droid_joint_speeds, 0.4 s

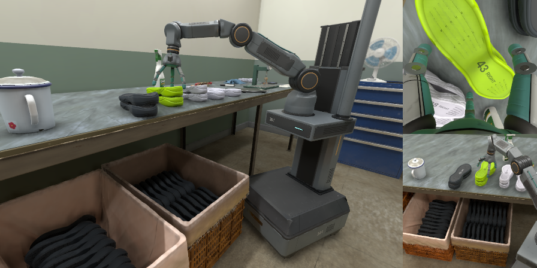R joints 27 55 40 -21 96 -3, 683 -272 870, 14 9 -99, 59 -81 1, 142, tips 0 -82 147, 72 41 146, -72 41 147. Torso joints 349. Camera 991 733 979, -41 -85 -33, -90 43 3

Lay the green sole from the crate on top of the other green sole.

[-0.07, -0.82, 1.33, 0.57, -1.22, 0.32, 0.00, 0.000, 0.000, 0.000, 0.000, 0.000, 0.000, 0.000, 0.000, 0.000, 0.000]
